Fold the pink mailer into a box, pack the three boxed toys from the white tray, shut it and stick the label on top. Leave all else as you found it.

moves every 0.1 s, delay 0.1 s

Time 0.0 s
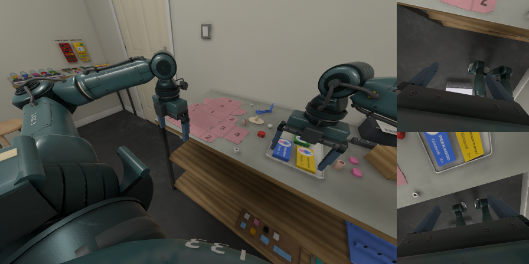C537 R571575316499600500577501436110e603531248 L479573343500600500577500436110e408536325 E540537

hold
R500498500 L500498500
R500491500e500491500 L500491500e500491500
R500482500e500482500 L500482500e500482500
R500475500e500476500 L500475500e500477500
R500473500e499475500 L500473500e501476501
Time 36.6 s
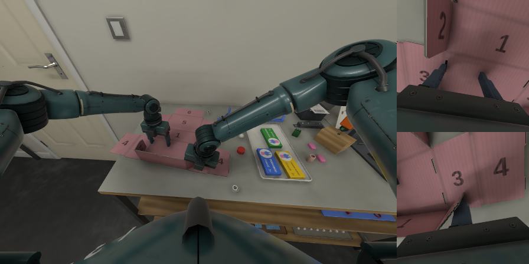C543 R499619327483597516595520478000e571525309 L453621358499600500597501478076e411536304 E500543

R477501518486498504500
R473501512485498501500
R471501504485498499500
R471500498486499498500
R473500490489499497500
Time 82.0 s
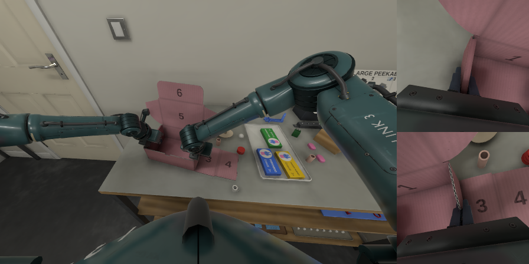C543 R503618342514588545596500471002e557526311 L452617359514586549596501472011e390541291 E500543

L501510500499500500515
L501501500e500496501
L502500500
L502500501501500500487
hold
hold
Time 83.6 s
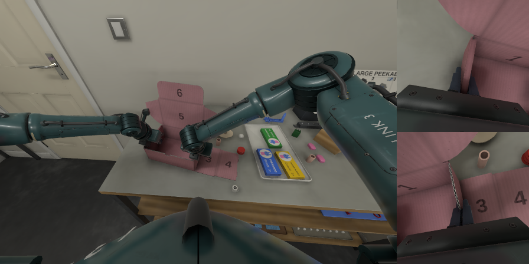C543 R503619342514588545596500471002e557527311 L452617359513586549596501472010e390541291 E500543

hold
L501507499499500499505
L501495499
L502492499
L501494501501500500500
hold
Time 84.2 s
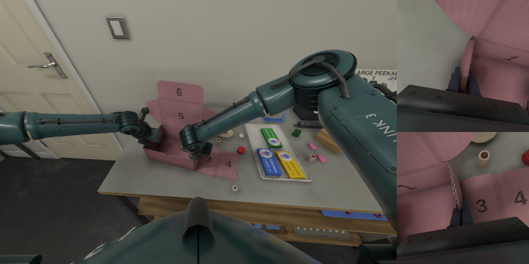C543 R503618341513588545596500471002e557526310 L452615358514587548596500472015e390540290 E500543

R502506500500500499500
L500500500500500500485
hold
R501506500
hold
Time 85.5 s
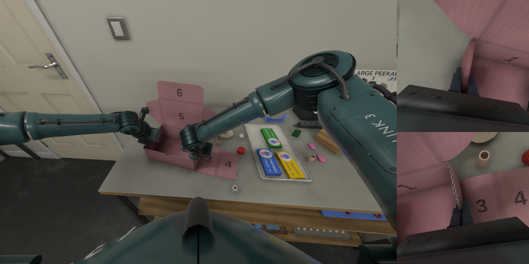C543 R503619342514588545596500471002e557526311 L452615359513586549596501472010e390540290 E500543

L502521499
L501524499498500499500
hold
hold
L502518499
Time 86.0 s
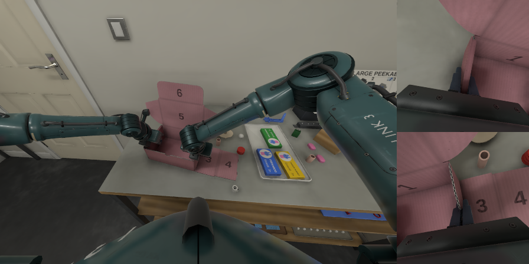C543 R503619342514588545596500471002e557526311 L452617359513586549596501472009e390541291 E500543

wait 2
R501506500500500500524 L502511499499500499490
R500503498 L501505499
R498486490 L502504499
R495467481e500474494
R495455479e502466491
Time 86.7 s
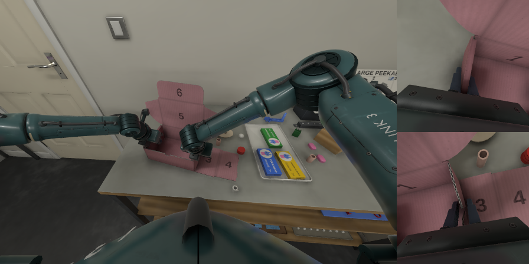C543 R502614338513589544596500471026e558521309 L452617358513586549596501472009e390541290 E500543

R498457480500500500474
R506468487499498506500
R514481494497496512500
R520491499496495516500
R522494502496495517500
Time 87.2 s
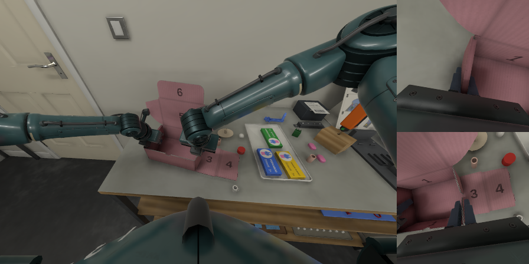C543 R505597331502590543596510475000e574512305 L452617358514586549596501472009e390541290 E500543

R524495503496495517500
R525495503496495516500e558510478
R525496503496495516500e554512474
R525497502496495516500e552514470
R530502500497495514500
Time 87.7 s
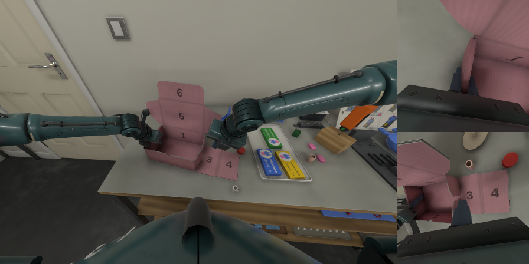C543 R518595333470589535591537482000e605519292 L452617358514586549596501472009e390541290 E500543

R536506497500496511500
R541512494502498509500
R543516492503498507500e539530455
R542517492503498506500 L499504500499500500500
R540515492503499506500
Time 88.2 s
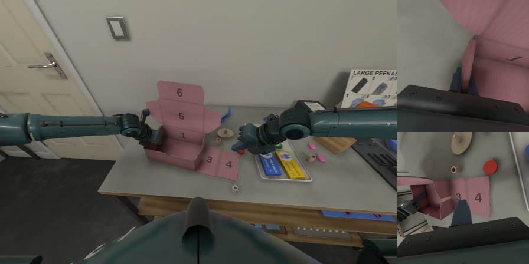C543 R539600330453581534584554488000e627532270 L452617358514586549596501472009e390541290 E500543

R534512494503499505500
R527510495503499503500e513516468
R515506498
R505503500500500500500
hold
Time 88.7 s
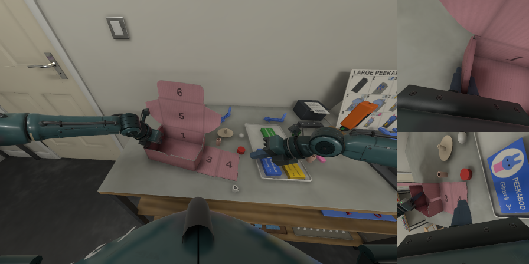C543 R553604327447576537580559492000e633538257 L452617358514586549596501472009e390540290 E500543

L500504500
hold
hold
R500500500
R500500499
hold
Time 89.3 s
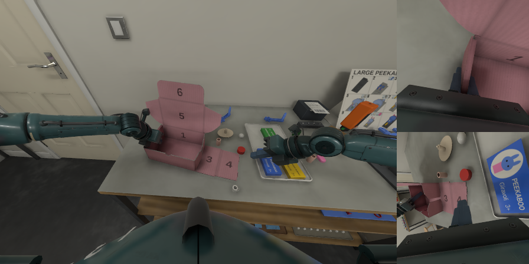C543 R553604327447577536580559491000e633538257 L452617358514586549596501472009e390540290 E500543

hold
hold
R494511503 L499504500498500495500
R488520505 L498504500496500489500
R483524506 L498504501495500487500
R482521506 L498504501496500488500
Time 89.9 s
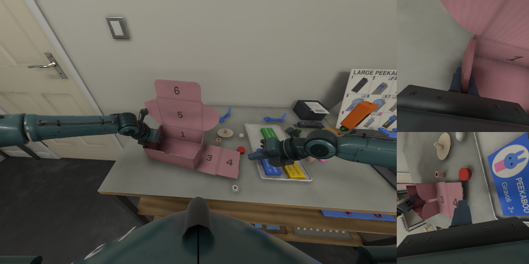C543 R550610328447577536580559491000e630539263 L452617358522586546595491471009e388541287 E500543

R481514506500500501500 L498503501497499493500e497499497
R481505506500500501540 L499504500499499498500
R484499506501500499540 L500504500501500505500
R486494506503500498540 L501504499502500510500
R485485507505500499540 L502504499503500512500
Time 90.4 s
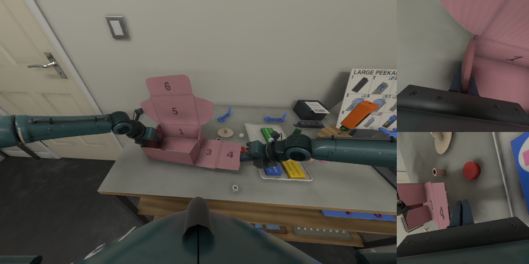C543 R540614331447576537580559492012e626540273 L452617358525586545595487472009e388540288 E500543

R484477508505500499540 L502504498503500512500
R482475508505499499540
R480477509505500498540 L500504499500500503500
R477480510504500498537e487493519
R474483512504500499500e484493522
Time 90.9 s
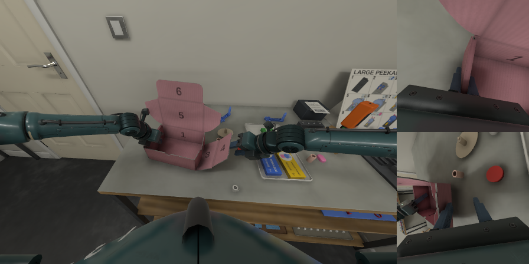C543 R531603336449574544582558497057e621538279 L452616358514586548596500472009e390540290 E500543

R473487513505500499500e482495523
R472491513505500499500e479499524
R470496513504500499500e476504525
R470501511505500498500
R470508501506500498500
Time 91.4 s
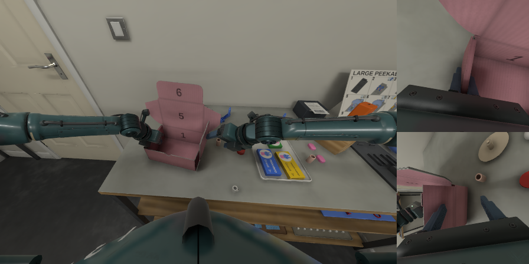C543 R516598342451571550583556502080e610539292 L452617358514586549596500472009e391540290 E500543

R469512491507500498500
R472510491505499499500
R476505498502499499495
R482503505500500498500e480499513
R487506506499502496488
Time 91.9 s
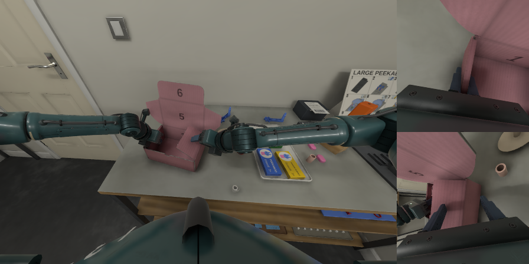C543 R502601341453568556584553506075e599545300 L452617358514586548596501471009e390540290 E500543

R494510505497505491500
R500515504496507487492
R502516505496508485500
R503517504495509485497
R502516503495510484500e466493513
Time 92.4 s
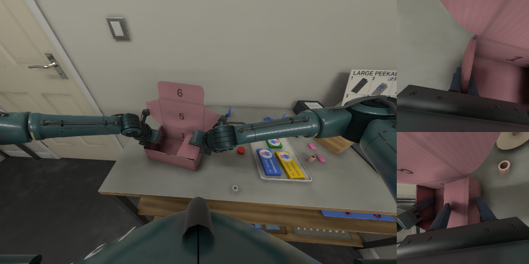C543 R500607343472578556593537494055e586543307 L452617358513586548596501472009e391540290 E500543

R502515502495510484496
R503514503495509484500
R504515502495509485496
R503516502496508486500
R502517501497507488496
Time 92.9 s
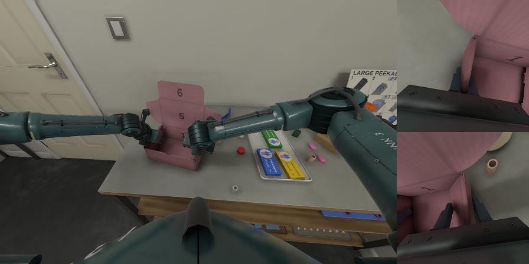C543 R501614344504586551597509476048e569542311 L452617358513586548596501472009e391540290 E500543

R503515501498504493500
R504511500499502497494
R504509499
R506508499500500500490
R507505499
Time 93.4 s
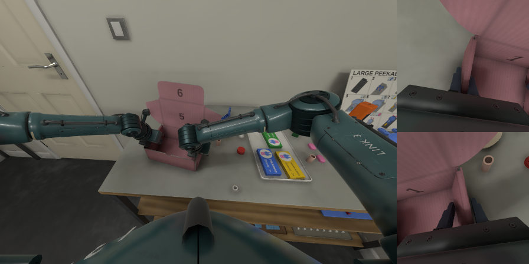C543 R502618344514587547596500471034e565544311 L452617358513587548596501472009e391540291 E500543

R509502499501499500490
R509498499501499499490e505493500
R508495499501499498490e504491500
R506495500502500498490
R504497501502500499490
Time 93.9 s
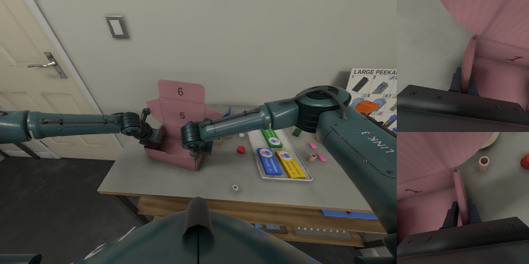C543 R504615343514588546596500471019e567541311 L453616358514586548596500471009e391539290 E500543

R502499501502499499492
R501499501502499499493
R500499501502499500495
R500499501501500500495
R500501501
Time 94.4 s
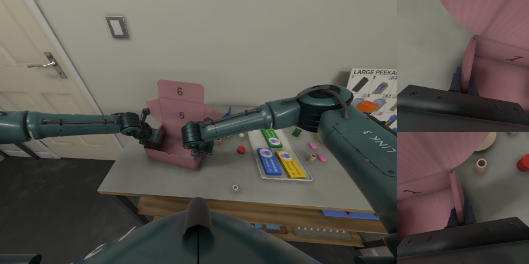C543 R505615343515587547596499471009e567541311 L453616358514587548596500472009e391539290 E500543

R500504501
R500508501501500501508
R500511500
R500515500501500500500
R500518500
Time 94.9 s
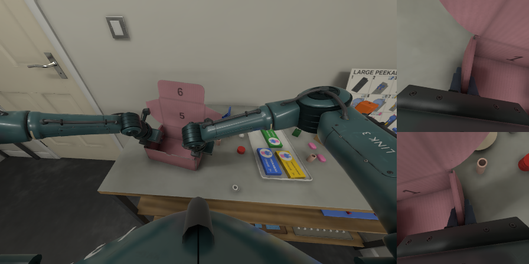C543 R504616343514587547596500471010e567542311 L452616358513587548596501472009e391539291 E500543

R500520500
hold
hold
hold
hold
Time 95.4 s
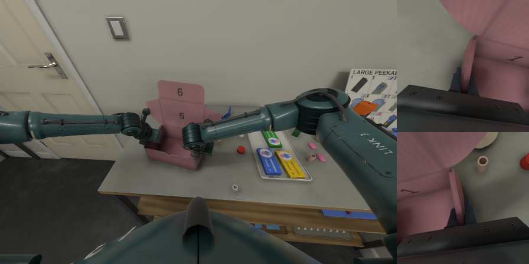C543 R504617343514588546596500471009e567543312 L452616359513587548596501472009e391540291 E500543

R501506501502500499531
R501497501
R500495501
R500496501
hold
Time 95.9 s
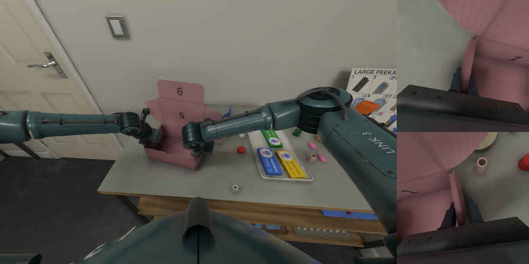C543 R505615343515587547596500471036e568542311 L452616358514587548596500472009e390539290 E500543

hold
hold
hold
R496481490e500487501 L499504500500500500500
R493462480e499475500
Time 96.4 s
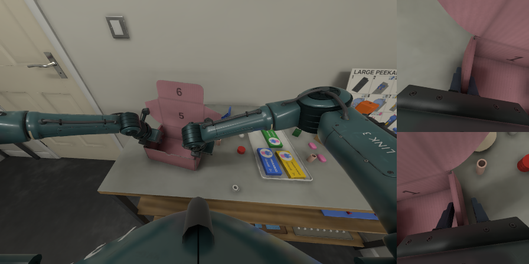C543 R504613341515587548596500471040e568541311 L452617358514587548596501472009e390540290 E500543

R494455480500497499500 Le500502501
R497461485499493498500 L500504499
R499467492498489496500 L502504494500495500500
R500471498497485495500 L505504487500489500500
R502474501497483494500e509478495 L508504481499486499500
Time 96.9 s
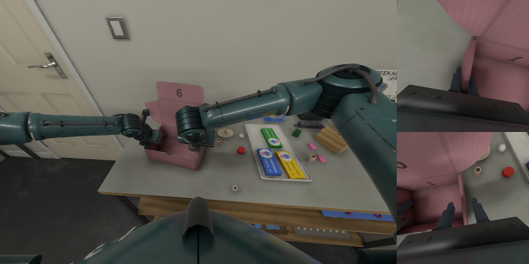C543 R503593334511587548599495486040e570529310 L453617356510586549598501479009e391540291 E500543

R503475502497482494500e510478494 L508504480499484499500
R502476502497482493500e510483495 L507504482499485500500
R503475503497482493500 L506504485499488500500
R503475503497482494500 L504504490
R503475502496483494500 L501504495499498500500
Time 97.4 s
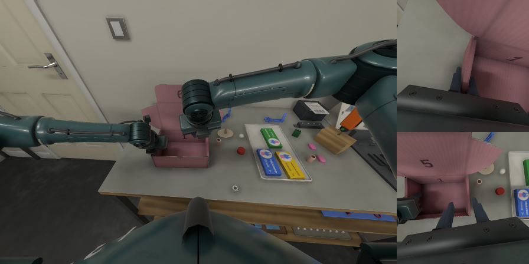C543 R504580336506589546597483519040e576520307 L456617349499586551600501500009e393542293 E500543

R502475502497482494500 L500504498
R502475502497482494500
R503475503497482494500
R502476504497483493500
R501478505497483493500
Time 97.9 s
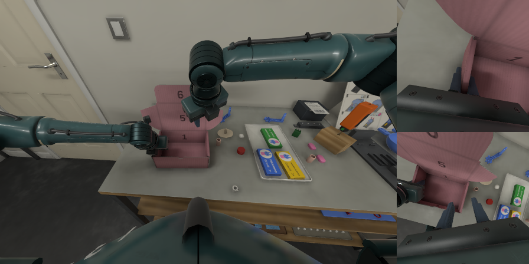C543 R505567337502591542583475550040e580515304 L456617348499586550600501500009e393542293 E500543

R499478507497482494500
R499479509497482494500
R498481511497482494500
R496482513497482494500e493493499
R494483516497482494500e489493500
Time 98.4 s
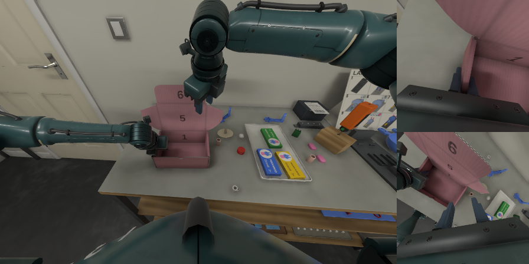C543 R505556341499593536559471575040e578511303 L456617348499586551600501500009e393542293 E500543

R492484520497482494500
R491486522497482494500
R490487525497482494500
R489488526497482494500
R488489526497482494500
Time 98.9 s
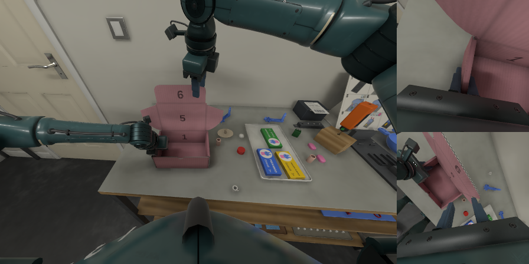C543 R500548353498595530528472592040e568510305 L456617348499586550600501500009e393542293 E500543

R488490526497482494500
R489493524497483494500
R491499522497484494500
R494513514499490496500
R497525507500496499500
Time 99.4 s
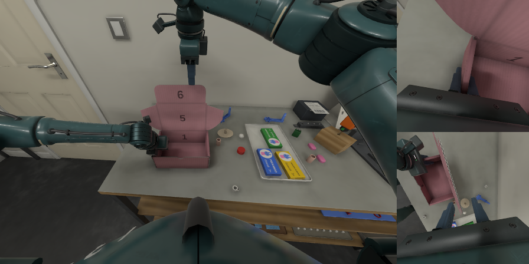C543 R495547364500597524499476597040e553512306 L457617348499586550600501500009e394542293 E500543

R500526503e507509504
R500521501
R500512500
hold
hold
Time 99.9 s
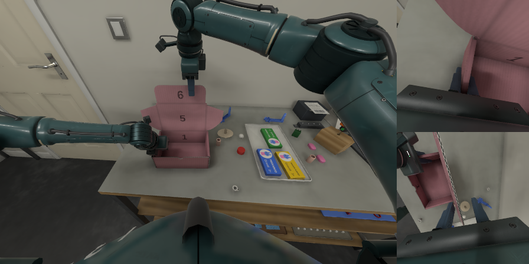C543 R495556364500597524499476597040e555516308 L456617348499586550600501500009e394542293 E500543

hold
R500500494500501500500
R500500489500502500460
R500500492
hold
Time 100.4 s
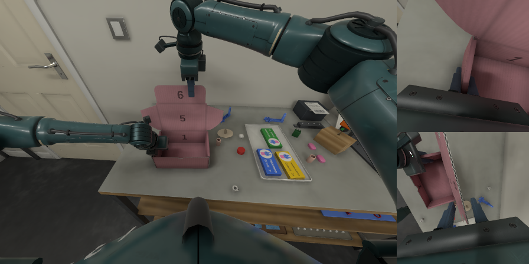C543 R495556361500597525500475597028e557515308 L456617348499586550600501500009e393542293 E500543

R500500500
hold
hold
hold
hold
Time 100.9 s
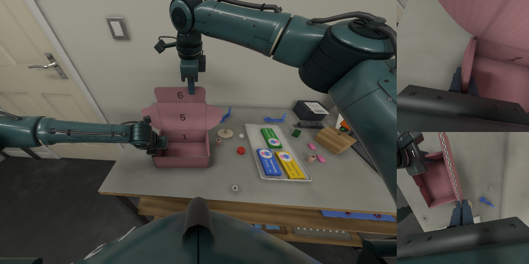C543 R495556361500597523500477597002e557515308 L457617348499586550600501501009e394542293 E500543

R501499502502501500500
R500501500508501500500
R500503497515501500500
R500505495519501500500
R500506496519500500500
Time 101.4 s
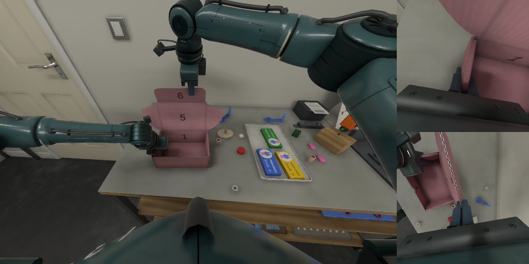C543 R494557359500592539500461592002e563514307 L456617348499586550600501501009e394542293 E500543

R500508501518500500500e512493496
R500510505518500500500e508496497
R500511508517501500500
R500512510517501500500
R500513510517500500500
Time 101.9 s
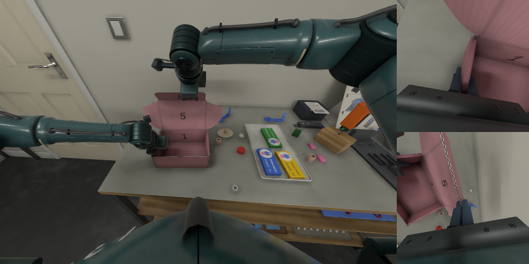C543 R494559362500574567500433574002e568512306 L456617348499586550600501501009e394542293 E500543

R500514508517500500500
R501515507516501500500
R501515506515501500500
R501516506515501500500
R501517507515501499500e491509504
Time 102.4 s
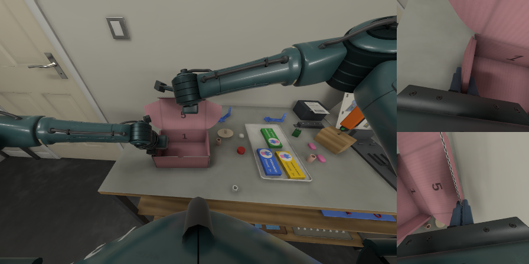C543 R495564365500548588500412548002e567516307 L457617348499586550600501501009e394542293 E500543

R501517507515501499500
R501516505513501500500
R501508501501501500500
R501500498488501500500
R501495495482501500500
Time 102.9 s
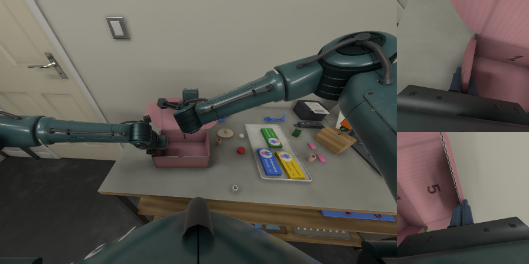C543 R494566367500537593500407537002e564518308 L457617348499586550600501500009e394542293 E500543

R501494495482501500500
R501494494482501500500
R501494493482501500500e504489496
R501493493483501500500
R500493493484501500528
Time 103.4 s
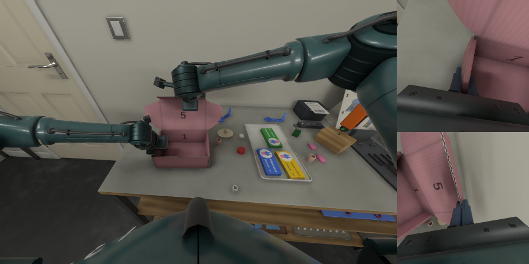C543 R495562364500564577500423564002e567513306 L457617348499586551600501500009e394542293 E500543

R500497495489500500500
R500499498496500500500
hold
R500501501
hold
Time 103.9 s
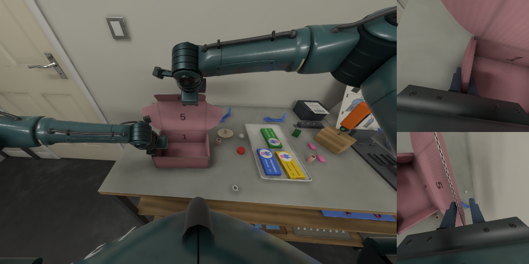C543 R495561362500571571500429571030e568512306 L457617348499586551600501500009e393542293 E500543

R500499499
R500490490
R500480481 L500503500499499500531
R499475476 L501498499499500500500
R500477477 L502493499
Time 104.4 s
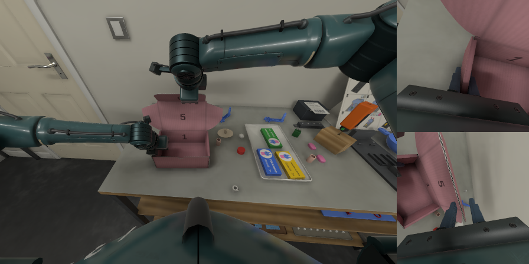C543 R494554355500570571500429570030e569508304 L457617348499587550600501501020e394542293 E500543

R500486485 L502493499
hold
L500500500
hold
hold
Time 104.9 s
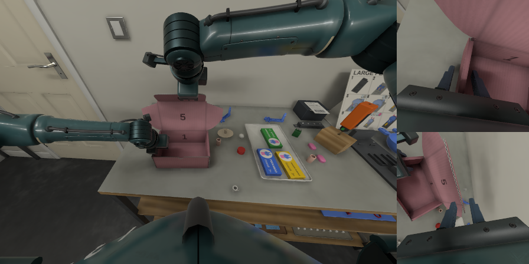C543 R494550351500571571500429571030e569506303 L457615348499587550600501500040e394541293 E500543

hold
hold
hold
L500500499
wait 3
R519501486497500500500e519496494 L500481489
R537502472494500500500e538495488 L499462479500501500494
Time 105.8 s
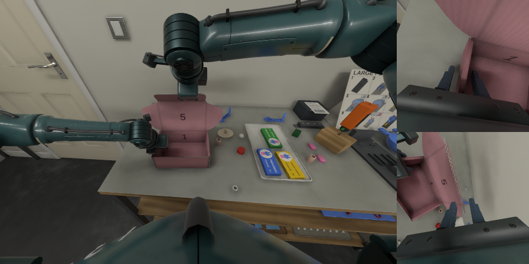C543 R495550351500571570500430571030e572505302 L457614347499587550600501500040e393540292 E500543

R548504468493500500500e548500486 L496457476501503499500
R547508472492501500540e547505485 L493465481501506499500
R542512481492505502540e540507486 L491476488501511499500
R537513487493510504535 L493484493502516498500
R532514491493515505500 L492489496502519498500
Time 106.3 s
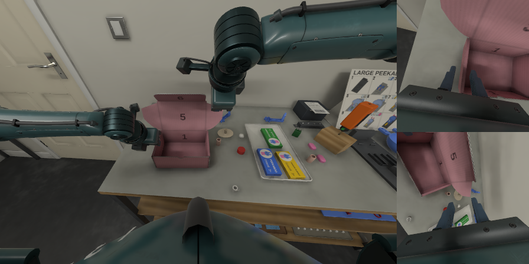C543 R518554338501579561505439579049e594507295 L454597337507586551599499488034e382533280 E500543

R530514493493517505500 L491491497502519498500
R530515495494517505500 L491492497502519497500
R531516495494517506500 L490492497503519497500
R532517496494518506500 L489491497503518498500
R533518497493518506500 L490491497502518498500
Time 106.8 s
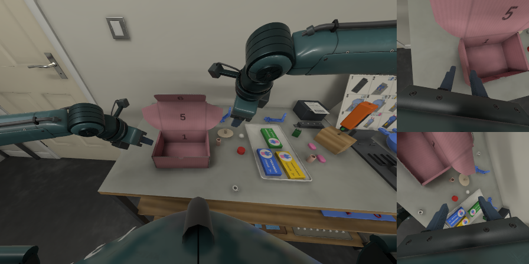C543 R534562335509586550535451579071e605513290 L450592335528583548589496455034e373535265 E500543

R533518497493517506500 L490491497502519498500
R533518497494517506500e520511485 L489491497503519497500
R532518496494517505500 L489491496503519497500
R532518496494517505500 L489492495503519498500
R532518497494517506500 L489492496503519498500e497498488
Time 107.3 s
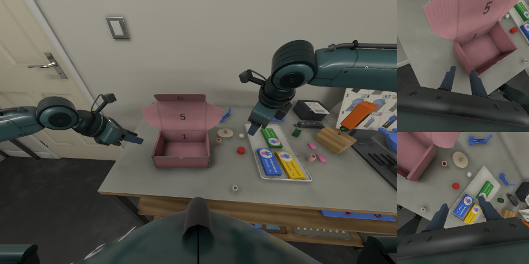C543 R552571333513592536564464569071e615520283 L444587333547579539569495428034e370537255 E500543

R532518497494518506500 L489492496502519498500e497500492
R532518497494518506500 L489491495502519498500e499501495
R532518497494517506500 L488492494502519498500e499502497
R532518497494517506500 L488491495503519498500e499500497
R531517497493517506500 L489492495503519498500
